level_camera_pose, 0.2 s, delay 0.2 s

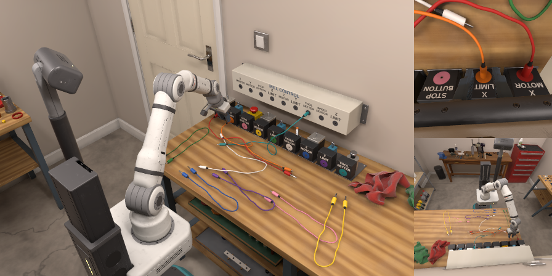R -7 1050 1596, 26 92 28, -74 0 67, 30. Base. Camera 1110, -5 59 81, 100 9 0
R498762649526592528426500567030 B500500500

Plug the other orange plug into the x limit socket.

R496755641510593536404500527030
